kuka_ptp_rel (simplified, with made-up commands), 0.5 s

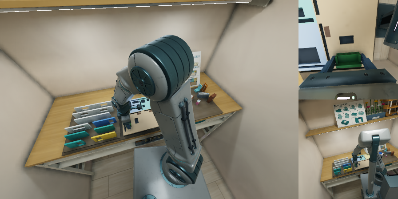R joints -47 18 -4 129 2 34 121, 332 257 43, 0 -1 -100, -98 -18 0, 78. Torso joints 497. Base. Camera 1 144 645, 65 -6 -76, -9 -100 0

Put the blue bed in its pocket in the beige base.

PTP_REL {A1 1.36, A2 -7.32, A3 -1.20, A4 -1.67, A5 -0.77, A6 8.95, A7 -1.46}
